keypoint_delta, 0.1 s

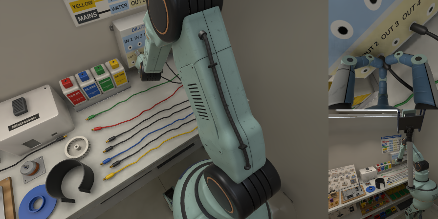R -109 562 655, -22 50 84, 57 76 -30, 10, tips 0 -9 128, 14 5 132, -14 7 132. Base. Head -32 58. Camera 695, 0 85 53, 100 0 0

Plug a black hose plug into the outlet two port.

R498500503497496501503504498t500496500i503502500m497502500 B500500500
